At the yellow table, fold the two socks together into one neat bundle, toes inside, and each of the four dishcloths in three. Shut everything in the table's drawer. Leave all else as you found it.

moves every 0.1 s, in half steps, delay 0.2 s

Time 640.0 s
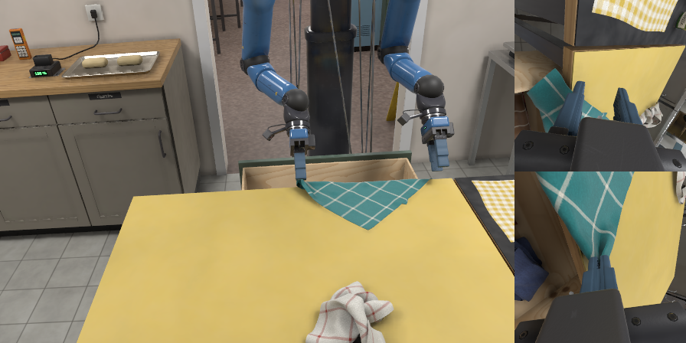C533 R515680511499567426500426433002e486635629 L610676509500570429500429430040e604635630

L520468518506500500500
L512470510508502500500
L504474500510504500500
L496474492510506498500
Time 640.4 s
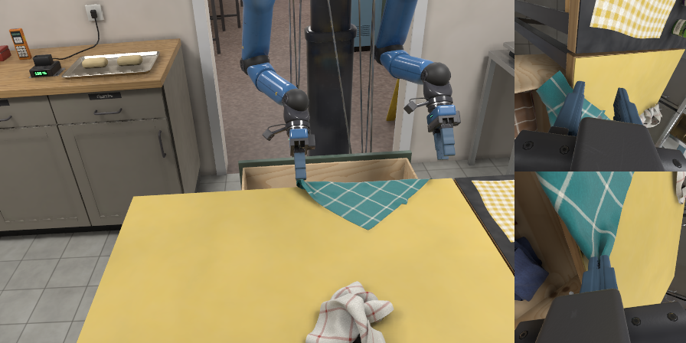C533 R515680512499567426500426433002e486635629 L615668514499574432499432426040e599635631

L490474488510508494497
L486476484512512494500
L482476478514516494500
L476476472514518492500
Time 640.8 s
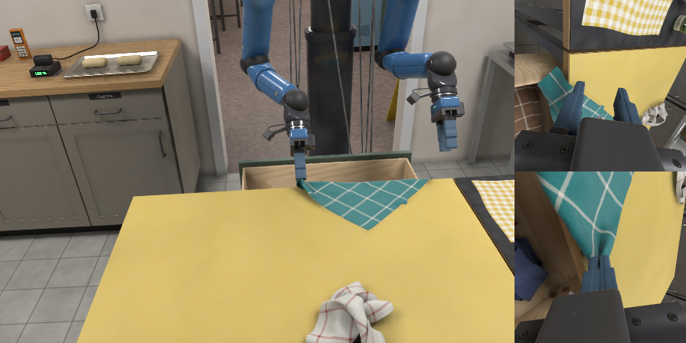C533 R515680511499567426500426433002e486635629 L614663512498578437495437422040e601637625

L472478468514518490500
L476482472512516492500
L482486480510512496500
L490494490
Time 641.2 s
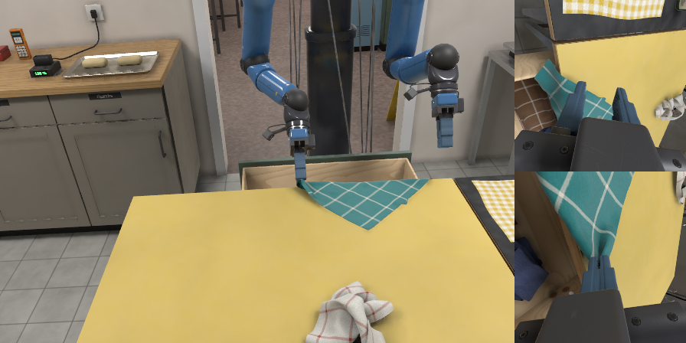C533 R515680511499567426500426433002e486635629 L609658507496584446481447418037e605641611

hold
L500498500500500500500
L500498500
L498500498500502500500
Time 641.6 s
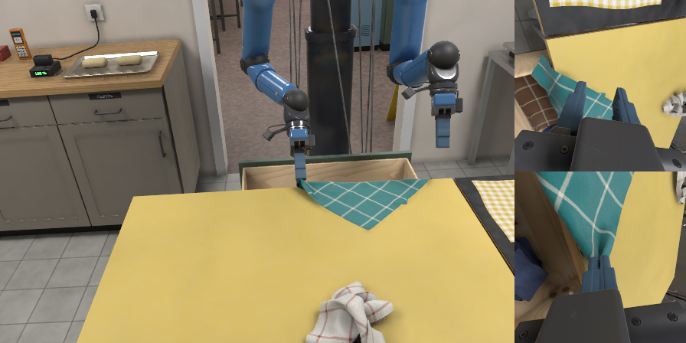C533 R515680511499567426500426433002e486635629 L606657504495587450475451417037e606641604

L484500490504504496500
L468500480508508492500
L454504470512512490500
L442506464514514490500
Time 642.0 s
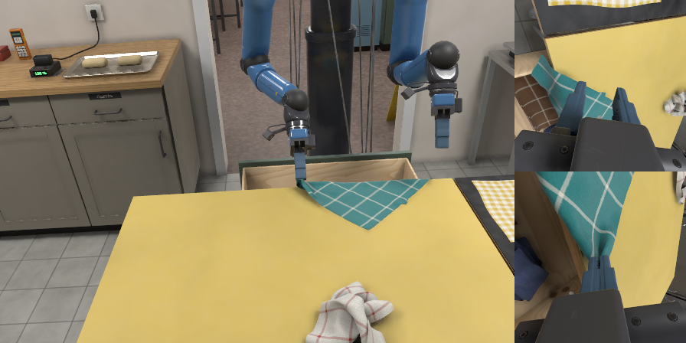C533 R515680512499567426500426433002e486635629 L604656502496588452472453416037e606642600

L438508460516516490500
L440510460516516490497
L440512462516516490500
L440514464516516492500
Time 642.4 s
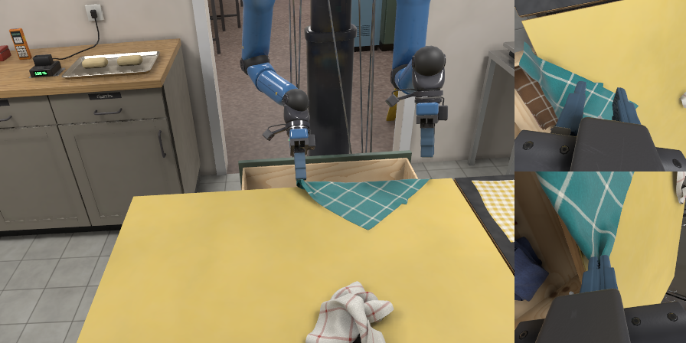C533 R515680511499567426500426433002e486635629 L593658495498592461461464415037e605641588

L442514464514514492500
L444516464514514492500
L444518464514516494500
L444518464514516494500
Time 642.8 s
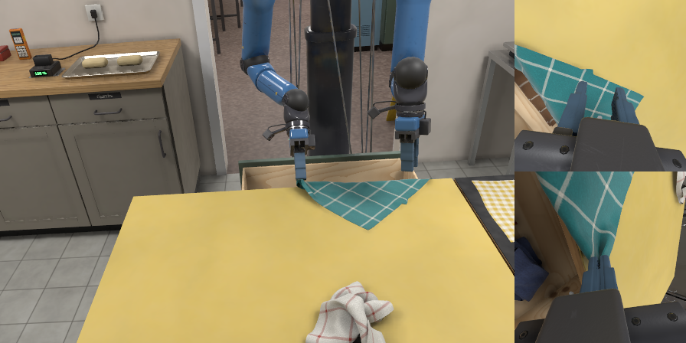C533 R515680511499567426500426433002e486635629 L578662486502596474448479418034e597637569

L446522464514514496500
L448526466514514498500
L448532466516514498500
L448536466516514500500
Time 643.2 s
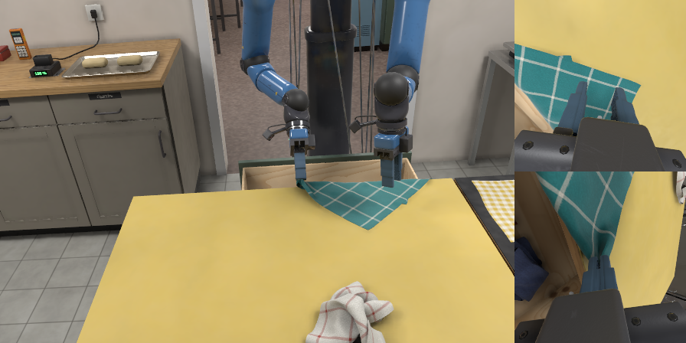C533 R515680511499567426500426433002e486635629 L567666479504599483439489422034e592633560

L450540466516514502500
L454542470516514502500
L462534476512510504500
L474522484506506504500
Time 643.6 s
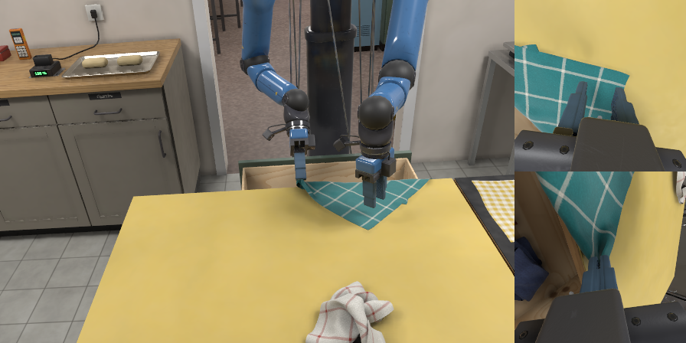C533 R515680511499567426500426433002e486635629 L555674471504600496431500428034e585624547

L488510492502504502500
hold
hold
L502508500
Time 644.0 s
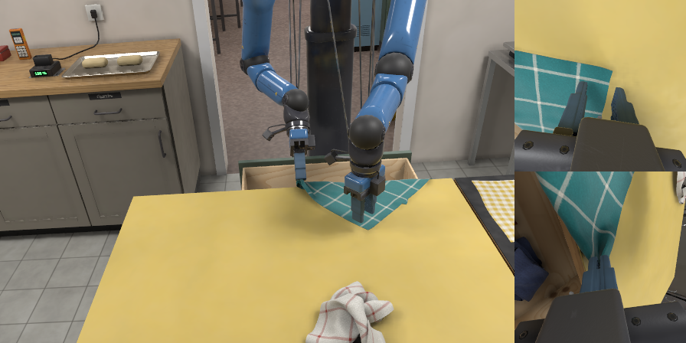C533 R515680511499567426500426433002e486635629 L549680468502600502426504432034e580616539

L504516498
L504518496
L502516496
L500514500
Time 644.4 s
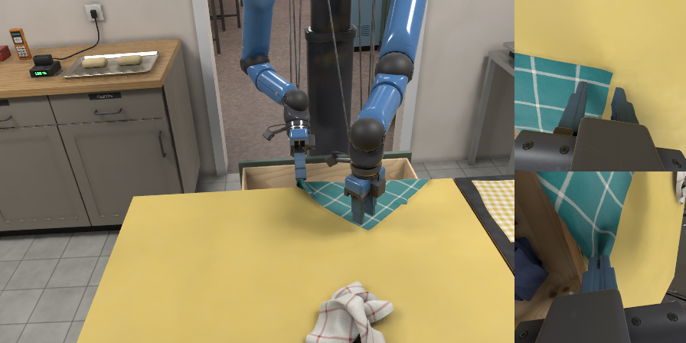C533 R515680511499567426500426433002e486635629 L550682468502600502426503432034e580616539

L500512500
L500508500
L500506500
hold
